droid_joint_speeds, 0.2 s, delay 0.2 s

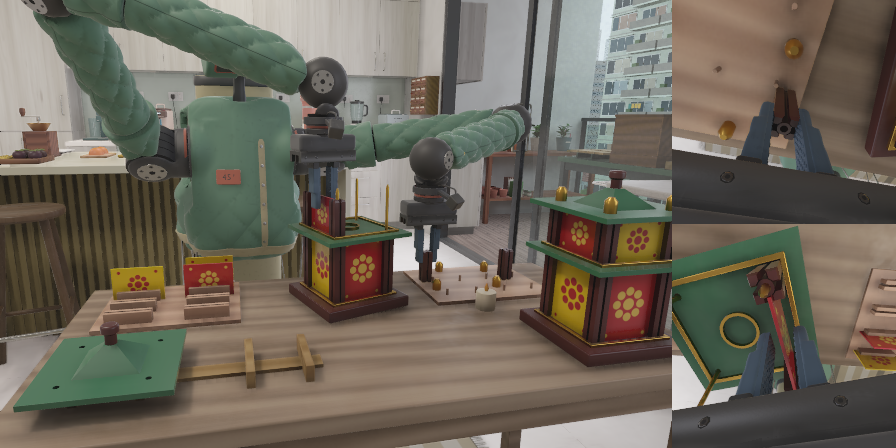R joints 130 15 -118 106 -55 68 61, 649 103 964, 0 0 -100, 24 -97 0, 20. L joints 117 69 -118 128 96 -82 -126, 591 345 824, 0 0 -100, -5 -100 0, 20. Torso joints 460. Camera 1490 -108 1115, -94 26 -22, 27 96 1

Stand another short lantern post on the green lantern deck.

[0.09, 0.17, 0.12, 0.02, 0.07, 0.21, -0.28, 0.82, 0.12, -0.01, -0.02, 0.00, 0.10, -0.05, 0.00, 1.00, 0.003]
